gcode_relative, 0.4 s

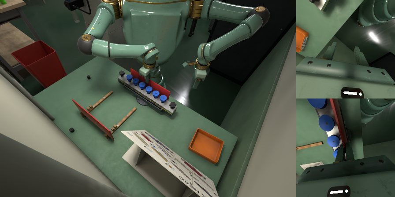R 341 -47 990, -1 -2 -100, -76 65 -1, 6. L 399 217 1032, 0 0 -100, -99 17 0, 56. Base. Camera 954 -85 1657, -58 4 -81, 4 100 2

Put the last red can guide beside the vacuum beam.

T1 G91 G1 X0.1 Y0.0 Z-0.4 A-0.2 B0.2 C0.0 S25.7
